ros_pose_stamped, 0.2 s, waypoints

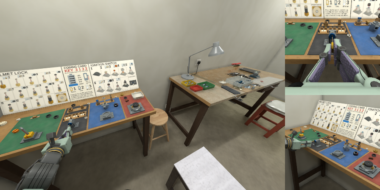R 692 243 42, 95 1 -31, 1 -100 0, 5. Base. Camera 238 -32 514, 77 -30 -56, -36 -93 0
pose: {position: {x: 0.6917, y: 0.2426, z: 0.0419}, orientation: {x: -0.809, y: -0.005, z: -0.588, w: 0.006}}
gripper: {position: 0.0049}
base: {forward: 0.0000, left: 0.0000, turn_left: 0.000}

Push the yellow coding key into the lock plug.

pose: {position: {x: 0.6943, y: 0.2437, z: 0.0419}, orientation: {x: -0.809, y: -0.004, z: -0.588, w: 0.005}}
gripper: {position: 0.0000}
base: {forward: 0.0001, left: 0.0000, turn_left: 0.000}
